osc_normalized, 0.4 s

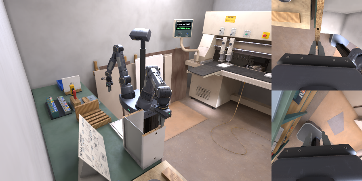R 152 -418 82, 0 0 -100, -71 -71 0, 34. L 295 649 305, 0 0 -100, 2 -100 0, 6. Base. Camera 900 1266 946, -50 -75 -43, -83 56 -1

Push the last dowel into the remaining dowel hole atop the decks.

[0.000, 0.000, 0.000, 0.000, 0.000, 0.000, 0.39, -0.001, 0.000, -0.014, 0.000, 0.000, 0.000, 0.61, 0.000, 0.000, 0.000]
